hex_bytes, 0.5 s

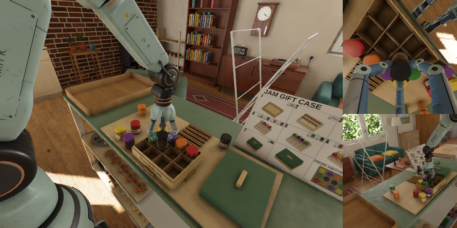R -20 410 469, 0 100 -1, -88 0 47, 40, tips 0 -28 146, 25 14 146, -24 14 146. Base. Camera 533, 2 55 84, 100 -4 0

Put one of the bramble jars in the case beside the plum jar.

7FC808A0F800800800D248008008008008008007F1808809800800800
